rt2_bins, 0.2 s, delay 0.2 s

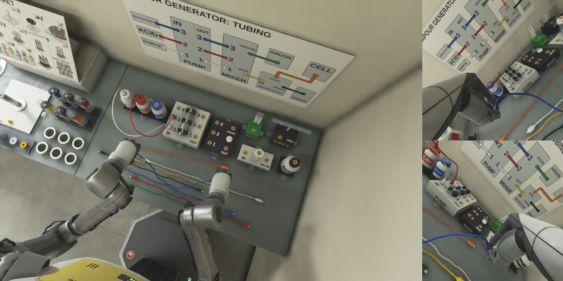R 472 -171 162, 13 -14 -98, 99 10 11, 0, tips 16 38 135, 20 59 137, 7 49 67, -11 46 60. L 452 176 223, 13 15 -98, -99 8 -11, 0, tips 17 -39 134, 19 -62 136, 7 -49 67, -11 -47 60. Base. Camera 372 -164 1231, 22 8 -97, 35 -94 0

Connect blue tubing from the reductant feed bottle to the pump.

0 151 156 135 152 127 127 255 128 128 128 128 128 128 128 128 128 128 128 128 150 132 143 103 126 134 254 128 128 128 128 128 128 128 128 128 128 128 128 128 128 128
